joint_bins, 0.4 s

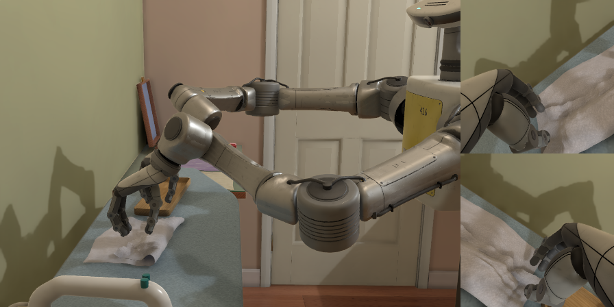R joints 79 40 -64 79 -126 77 -117, 744 -80 952, 0 2 -100, 99 -12 0, 30, tips 15 27 134, 25 74 135, 6 74 136, -11 74 131. L joints 63 40 -52 93 45 -78 53, 773 134 952, 0 -2 -100, -99 12 0, 30, tips 15 -28 134, 25 -74 135, 7 -74 135, -11 -74 132. Torso joints 674. Base. Camera 641 1278 1367, -5 -97 -22, -100 5 1

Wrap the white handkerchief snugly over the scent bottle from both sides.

126 122 132 112 126 123 117 74 128 128 128 128 128 128 128 128 128 128 128 128 132 122 126 112 129 134 122 73 128 128 128 128 128 128 128 128 128 128 128 128 128 128 128 128
